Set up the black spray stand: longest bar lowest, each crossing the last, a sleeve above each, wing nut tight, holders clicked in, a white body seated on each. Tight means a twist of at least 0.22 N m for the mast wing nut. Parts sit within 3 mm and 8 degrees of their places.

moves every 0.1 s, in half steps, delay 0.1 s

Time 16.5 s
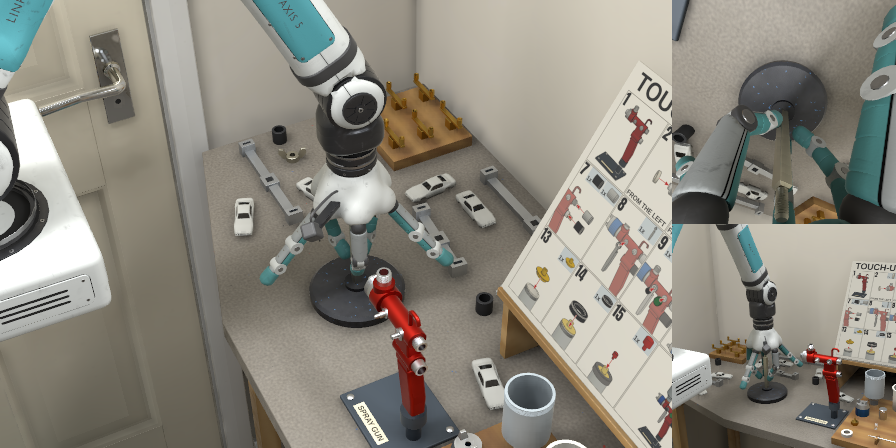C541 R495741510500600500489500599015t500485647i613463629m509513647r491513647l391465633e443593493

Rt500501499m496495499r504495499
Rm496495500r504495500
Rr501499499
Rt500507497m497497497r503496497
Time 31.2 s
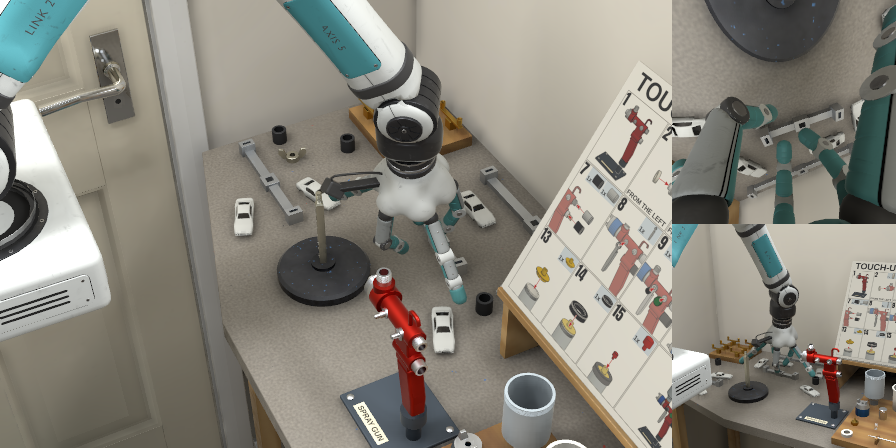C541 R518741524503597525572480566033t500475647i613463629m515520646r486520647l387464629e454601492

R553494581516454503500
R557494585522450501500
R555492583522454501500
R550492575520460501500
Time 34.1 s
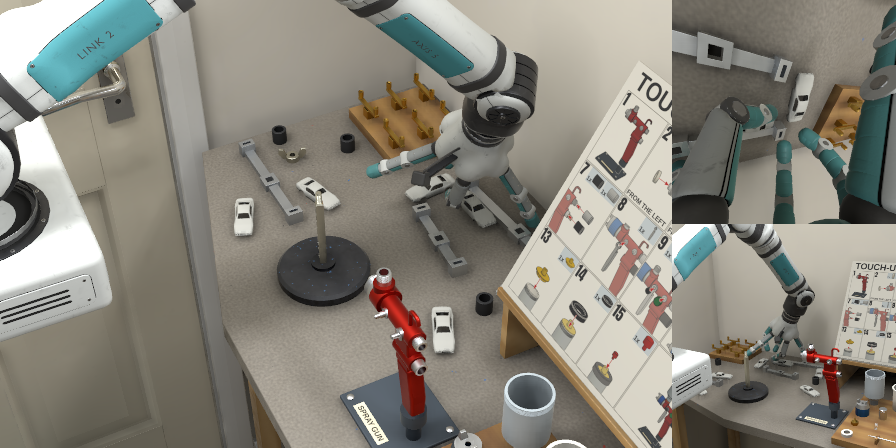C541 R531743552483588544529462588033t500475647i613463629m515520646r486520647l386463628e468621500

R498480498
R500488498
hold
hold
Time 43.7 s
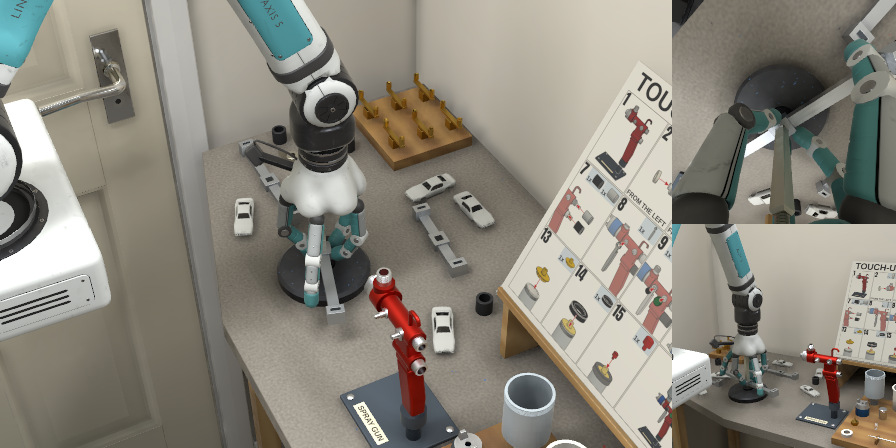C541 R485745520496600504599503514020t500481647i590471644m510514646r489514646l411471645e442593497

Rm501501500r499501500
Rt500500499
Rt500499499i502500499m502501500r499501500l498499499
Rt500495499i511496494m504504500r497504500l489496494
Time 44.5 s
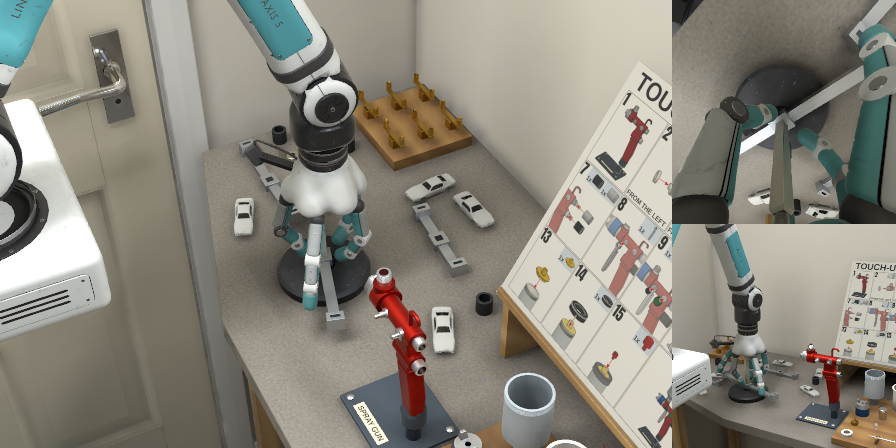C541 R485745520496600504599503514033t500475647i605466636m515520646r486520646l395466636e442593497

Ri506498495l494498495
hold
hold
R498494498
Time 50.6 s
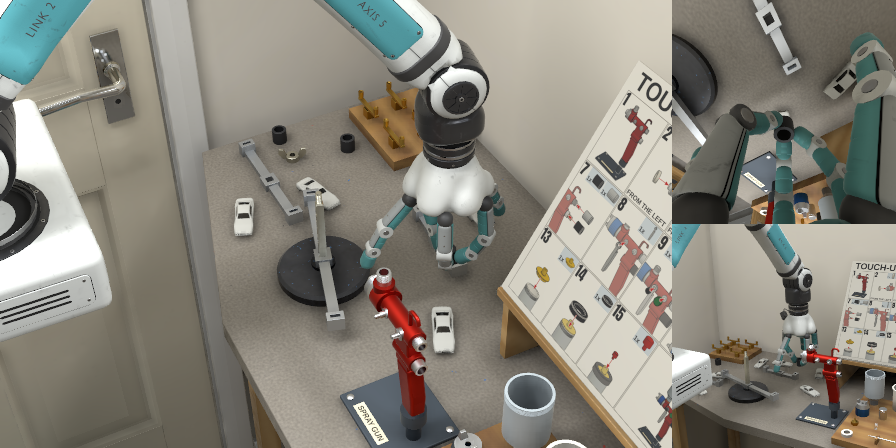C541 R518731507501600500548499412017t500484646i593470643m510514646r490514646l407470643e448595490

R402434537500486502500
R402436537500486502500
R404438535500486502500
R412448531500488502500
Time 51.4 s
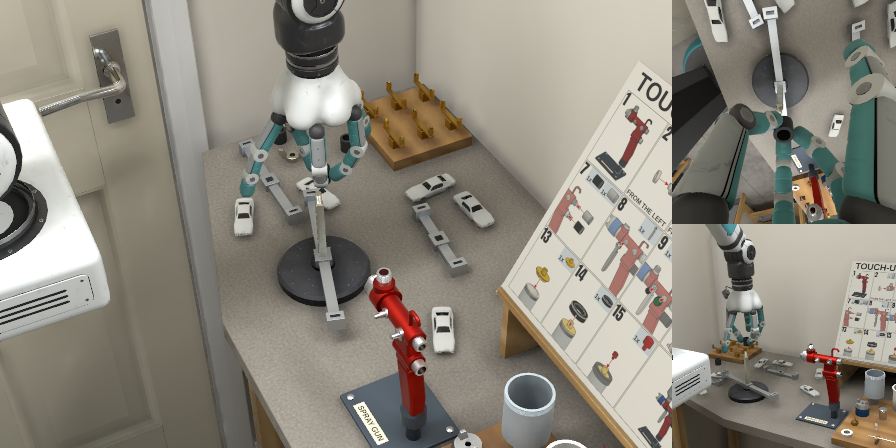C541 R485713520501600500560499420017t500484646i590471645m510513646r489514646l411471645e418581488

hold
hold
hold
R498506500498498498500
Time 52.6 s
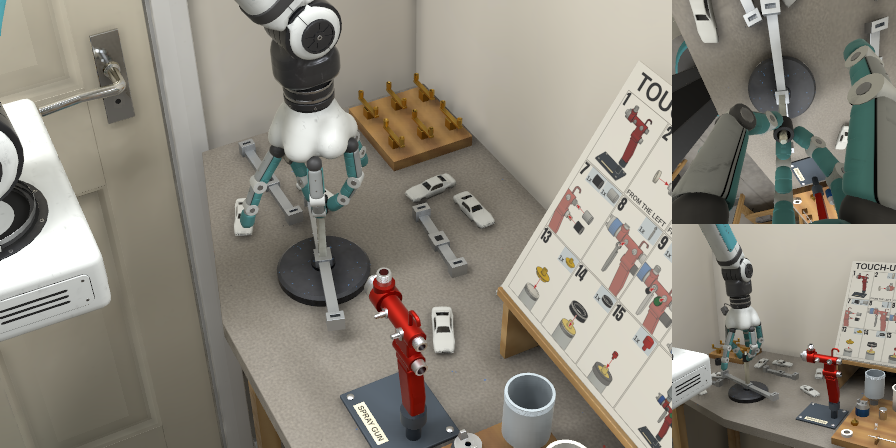C541 R485727520502600498560497420017t500484646i590471645m510514646r489514646l411471645e427585493

R498562498
R500558498
R500548498
R498534498
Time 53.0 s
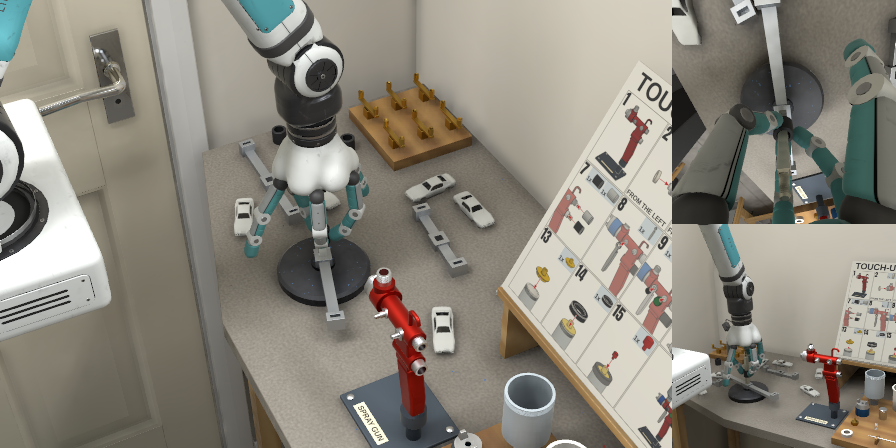C541 R485740520502600498560497420017t500484646i590471645m510514646r489514646l411471645e437590498

R498522498
R498510498
hold
hold
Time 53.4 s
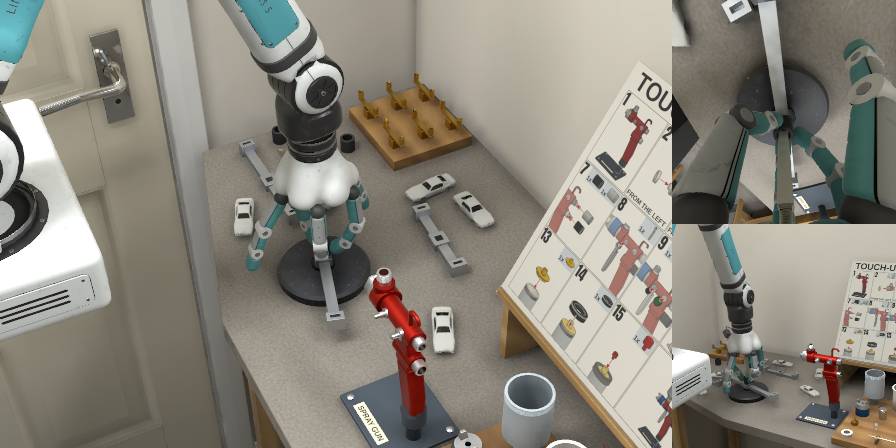C541 R485743520503600498560497420017t500484646i590471645m510514646r489514646l411471645e439592499

Rt500505497m498496497r503495497
Rt500502499m499499499r501498499
Rt500499500m500501500r500501500
R500498498
Rt500499500m501500500r499501500
Rt500499500m501501500
Rt500497500m502502500r498502500
Rt500495500i508498496m503504500r497504500l492497496
Rt500495500i513496492m503504500r498504500l487496492
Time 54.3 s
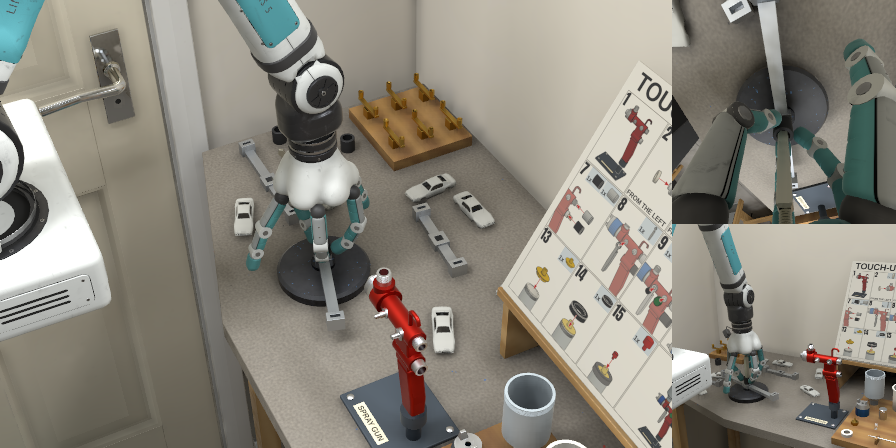C541 R485743520503600498560497420023t500481646i590471645m511516646r487516647l410471645e439592499

Ri513496492l487496492
Ri512496491l488496492
Ri511496491l489496491
Rt500499501i509497493l491497493
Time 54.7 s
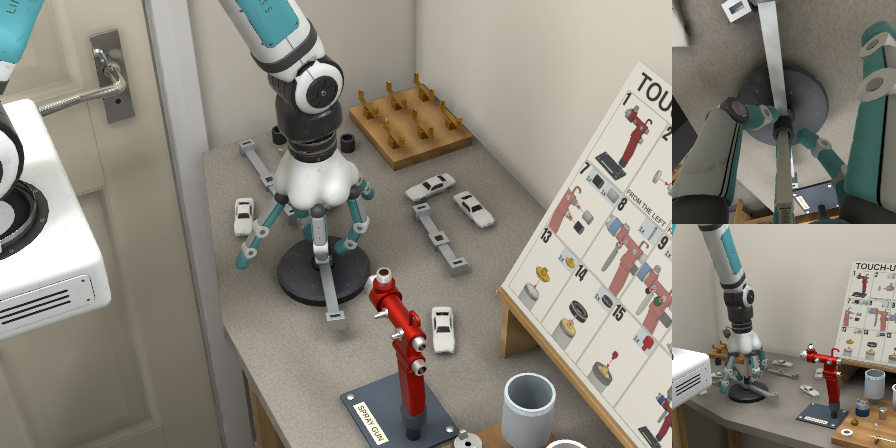C541 R485743520503600498560497420031t500477646i604467637m514519646r486519647l396466637e439592499

R498488498
R498474498
R498450496l499500499
R500428496
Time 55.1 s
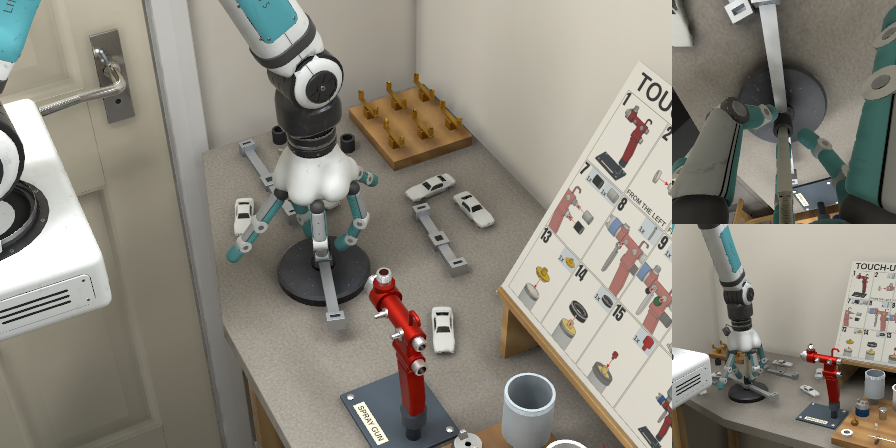C541 R485739520503600498560497420032t500476647i613464629m514519646r486519647l389464631e434589497

R500404498
R500390500
R494400508
R489428523
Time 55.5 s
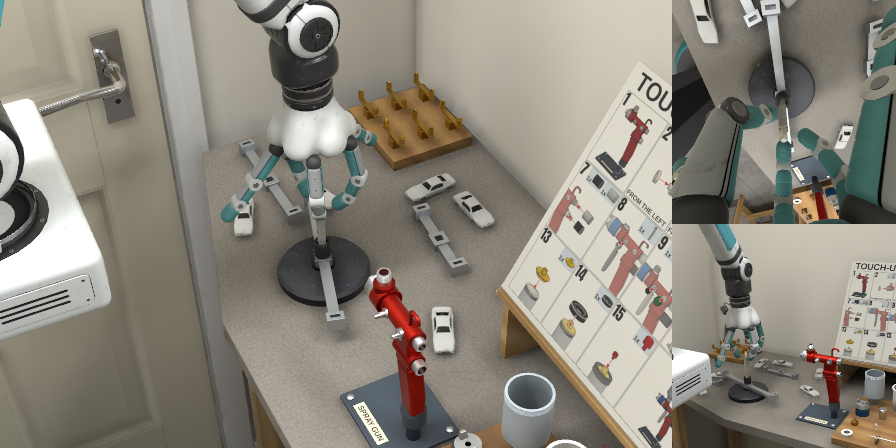C541 R484718520503600498560497420032t500476647i612464630m514520646r486519647l389464631e419581489

R479488553498494502500
R468544580498480502500
R463568592500450502500
R463568590502422504500
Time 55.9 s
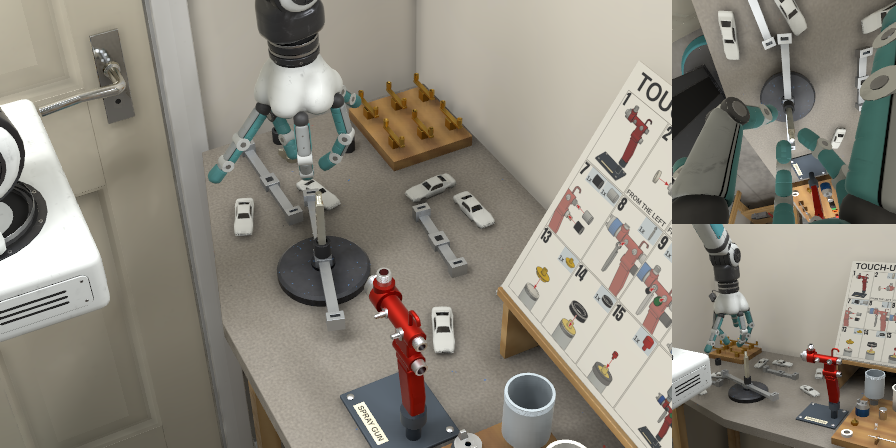C541 R479719534502600497569496428032t500476647i612464630m514520646r486519647l389464631e421583496

R462562582502406504500
R466558578502400502500
R466558576502400502500
R468556574502408504500
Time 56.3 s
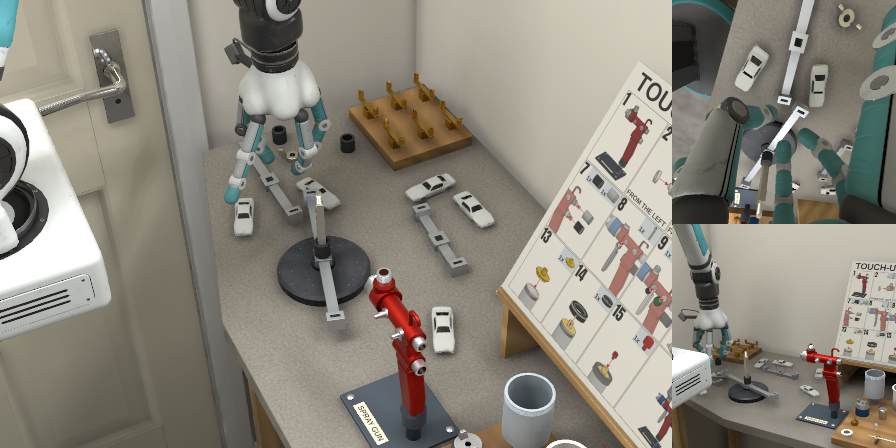C541 R472733553502600499600498490032t500476647i612464630m514520646r486519647l389464631e427590511

R473550564502428502500
R479540551504450502500
R484528533502470502500
R491520515502486500500
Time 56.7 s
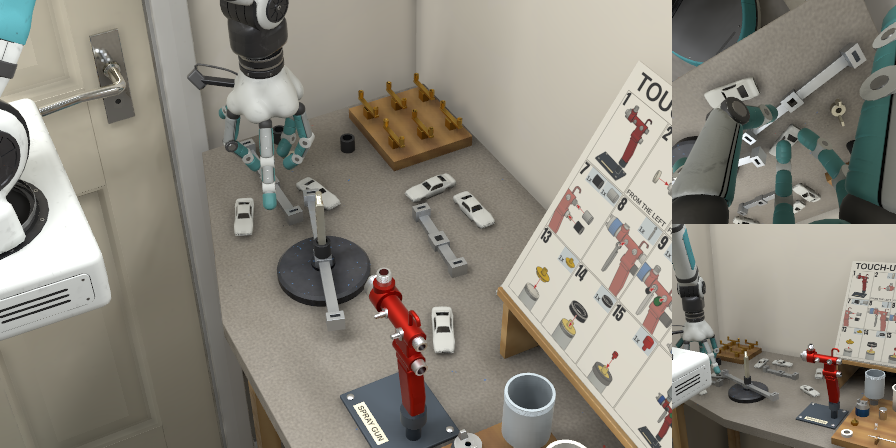C541 R466743566500600499592500539032t500476647i612464630m514520646r486519647l389464631e430597521

R496510504
hold
hold
hold
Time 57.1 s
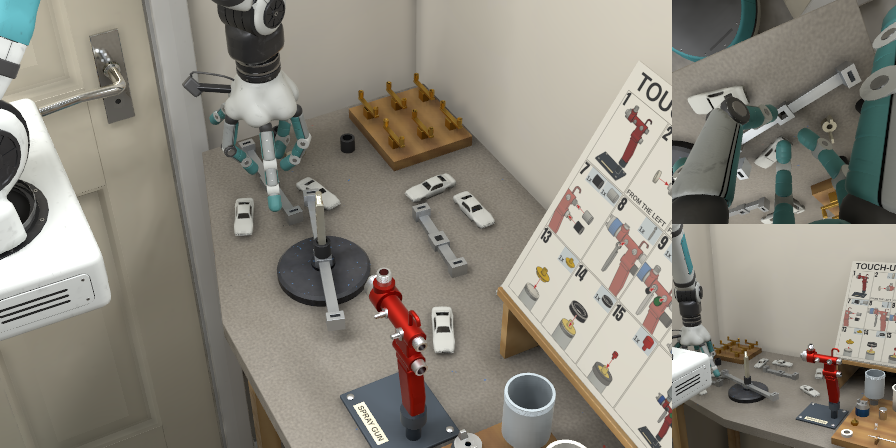C541 R465745568500600500591500542032t500476647i612464630m514520646r486519647l389464631e430598522

R500506498
R500516498
R500526498
R500532498
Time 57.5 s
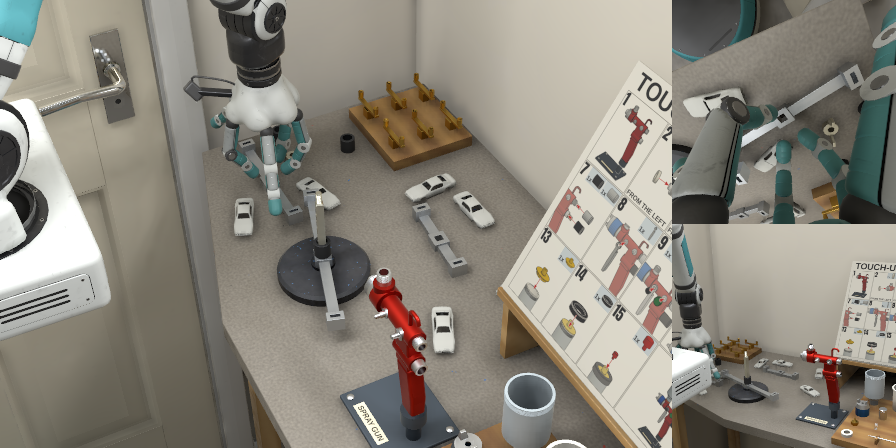C541 R465749568500600500591500542032t500476647i612464630m514520646r486519647l389464631e432600524

R500528498
R500518498
R498508498
hold
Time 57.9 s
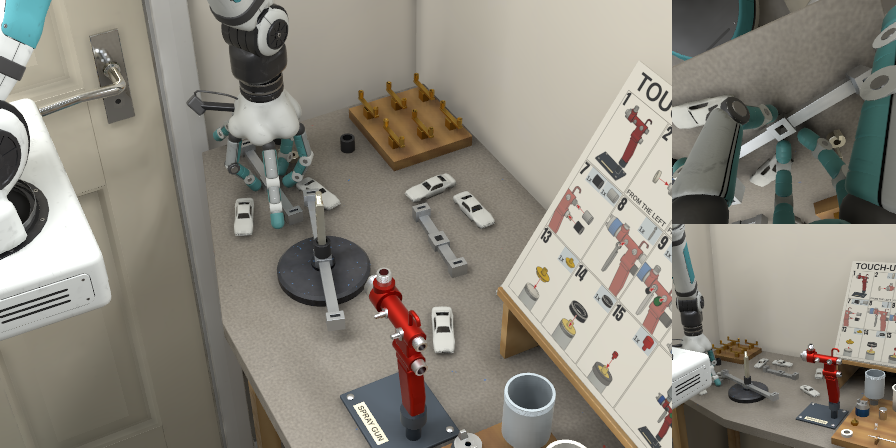C541 R466754568500600500591500542032t500476647i612464630m514520646r486519647l389464631e434603526

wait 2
Rt500503500m498498500r502497500
Rt500505500m498496500r503496500
Rm498496500
Rt500505500m497496500r503496500
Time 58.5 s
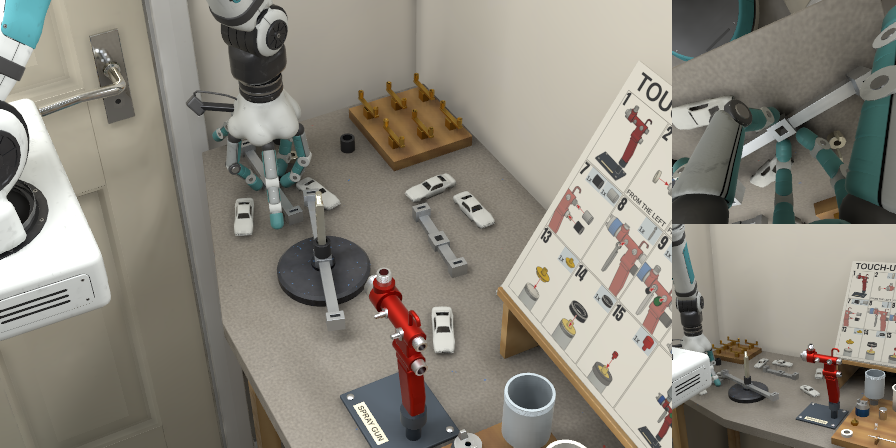C541 R465754568500600500591500542025t500480647i612464630m512517646r488516647l389464631e434603527

Rt500499500m497496500r503496500
Rt500502499m499499499r501499499
Rt500506496i499500501m498497497r503496497l500500499
Rt500511495i495501504m496494496r505494496l503501503
Rt500512494i493502506m495493495r505493495l506502505
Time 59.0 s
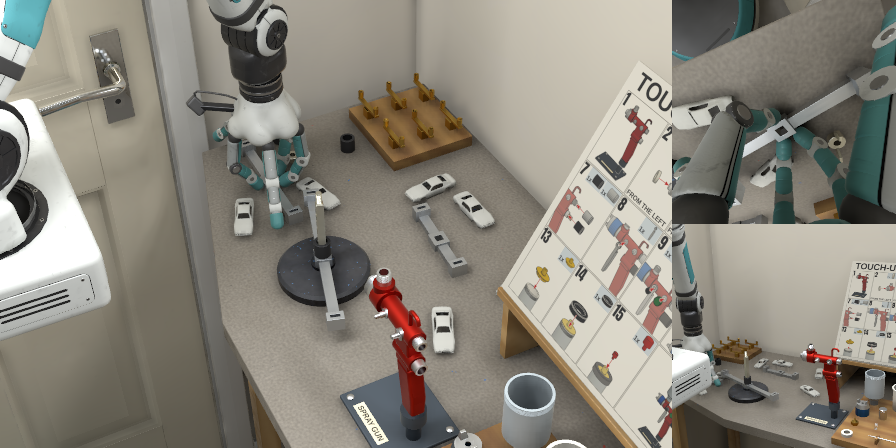C541 R465754568500600500591500542021t500481646i611464631m511515646r489515646l391465633e434603527

Ri494502505m496493496r504493496l506502505
Rt500510495i494502505l506502504
Ri494502505r503492496l505501504
Ri494502504l504501503
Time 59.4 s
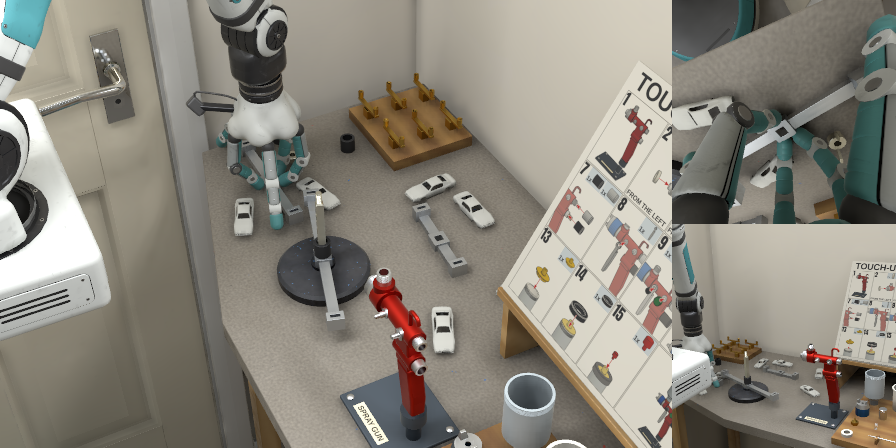C541 R465754568500600500591500542020t500482646i603466637m510515646r490515646l398467639e434603527

R500494498m497493496l505502503
R500486498i497501502l502501501
R500470496i495502503m498492497l501500500
R500452496i495502503l503501502
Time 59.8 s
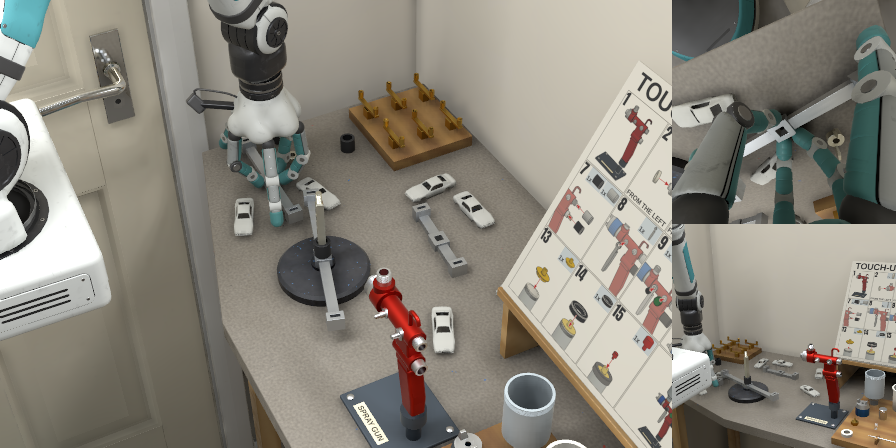C541 R466751568500600500591500542020t500482646i598468641m510515645r490515646l402468641e433601525

R500432496500498500500
R500414496500496500500i497501502r503492496l504501502
R507412480500482500500
R517424451500462500500
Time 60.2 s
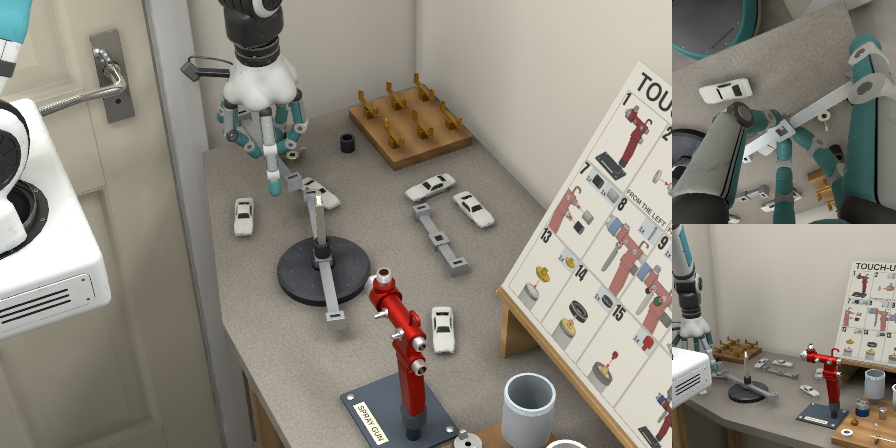C541 R466734566501600500588499547020t500481646i594470644m511515646r490515646l406470643e426592515

R526442430500448500500l502501501
R530458424498442500500i500500499r502492496l503501501
R528468426498440500500
R526474428498440500500i500500499m498492496l503501501
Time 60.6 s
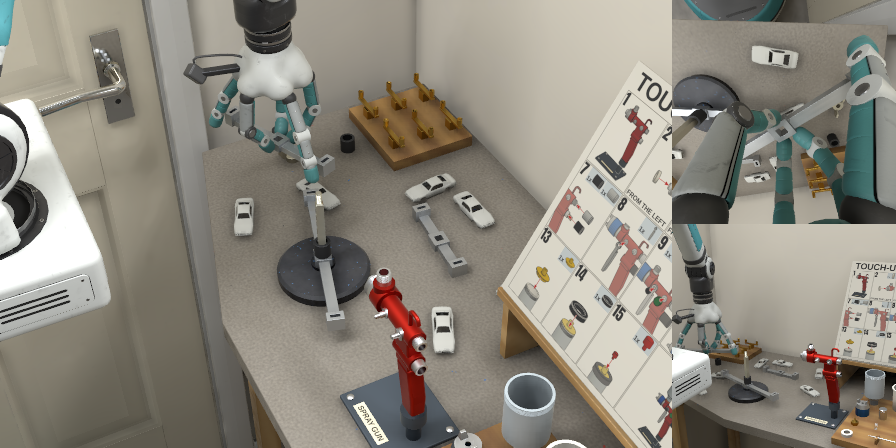C541 R472724551500600500561500579020t500481646i592470644m511515646r489515646l409471644e423586503

R526476428500440500500i497501501
R528476428500440500500
R528474426498440500500
R530474424498442498500
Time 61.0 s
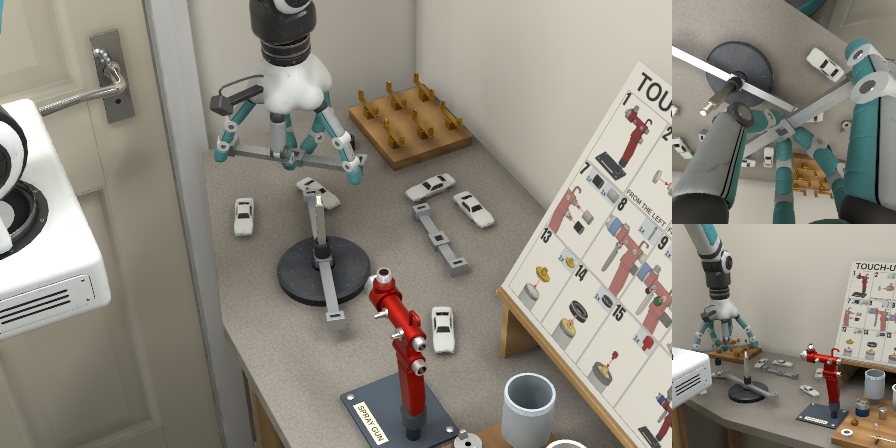C541 R478719535500600501519500598020t500481646i590471644m511514646r490514646l411471645e421583495

R528476426500450498500
R524478435500460500500
R517484451498474500500
R510496471498488500500
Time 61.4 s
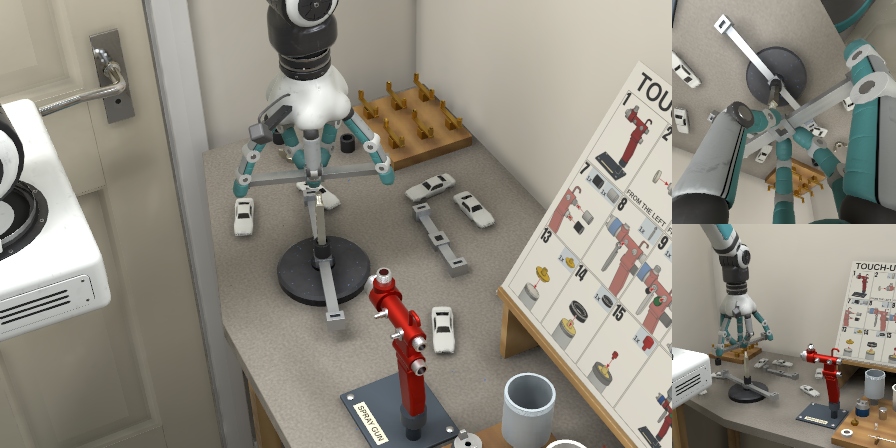C541 R484715522500600501489499599020t500481646i590471645m511514646r490514646l411471645e419581489

R505502488
R502500496500498498500
hold
hold
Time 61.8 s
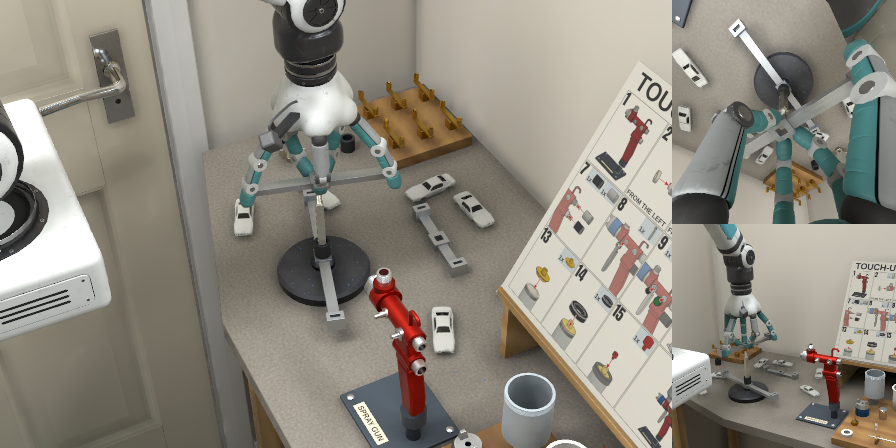C541 R485715520500600500487500599020t500481646i590471645m511514646r490514646l411471645e419581488

Rt500511494m499492496r501492497
R498502496498500502500
R496508496496500502500
R496514498496500502500
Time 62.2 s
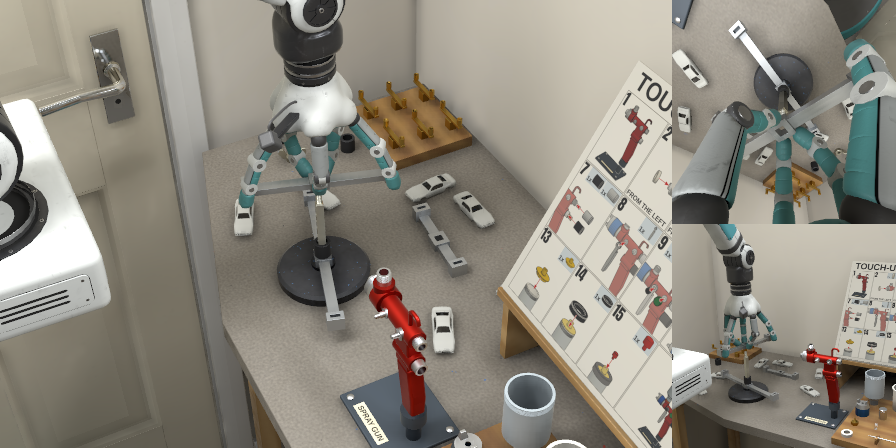C541 R484716520499600499487501599020t500481646i590471645m511514646r489514646l411471645e420582489

R498520498496500502500
R498522498
R498524498
R498522496
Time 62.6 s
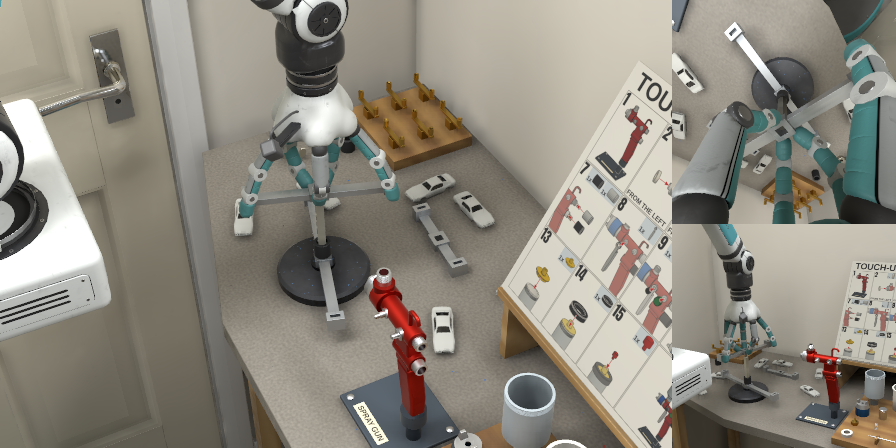C541 R484722520498600497487503599020t500481646i590471645m511514645r489514646l411471645e424583491

R500516496
R498510498
hold
hold
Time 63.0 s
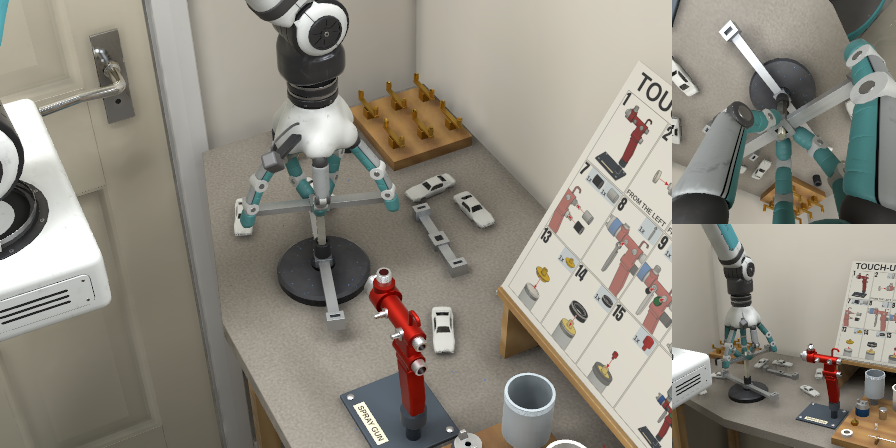C541 R484724520498600497487503599020t500481646i590471645m511514645r489514646l411471645e426584492

hold
R498506496
R498516496
R500530498
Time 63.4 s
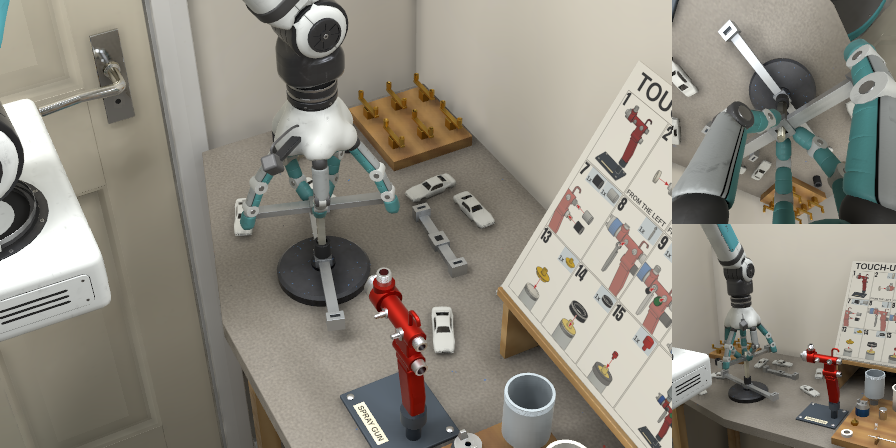C541 R484726520498600497487503599020t500481646i590471645m511514645r489514646l411471645e427585493

R500542498
R498546498
R498544498
R498532496
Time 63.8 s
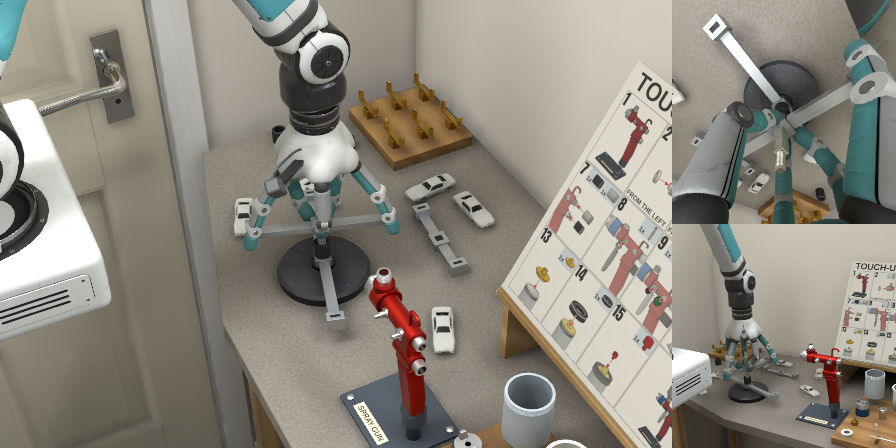C541 R484736520498600497487503599020t500481646i590471645m511514645r489514646l411471645e435589497

R498520496
R498508498
hold
hold
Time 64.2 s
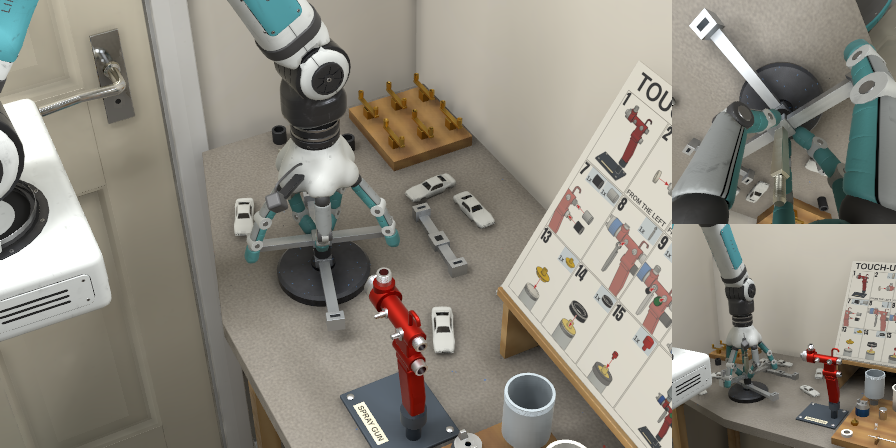C541 R484739520498600497487503599020t500481646i590471645m511514645r489514646l411471645e437590498

Rt500508496m500494498r501494497
Rt500503498m500498499r500498499
Rt500499500m500501500r500501500
hold
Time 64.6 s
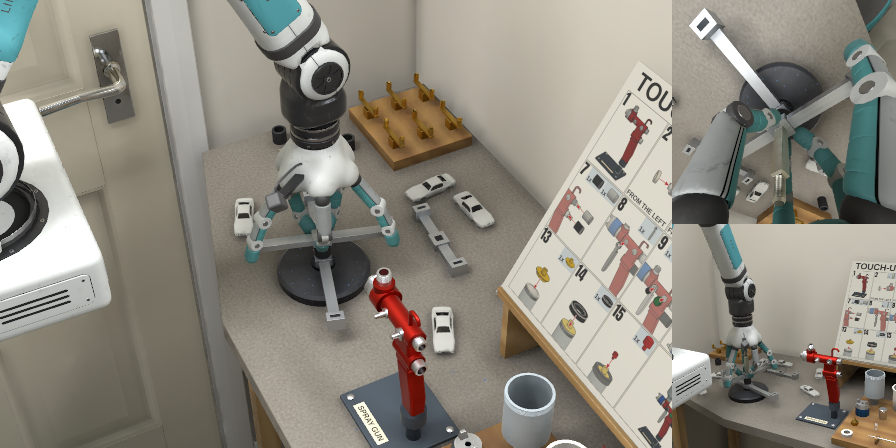C541 R484739520498600497487503599022t500480646i590471645m511515646r489515646l411471645e437590498

R500500496m501501500r499501500
Rt500499500
R500498498t500497500m503502500r498502500
Rt500496500m504503500r496504500
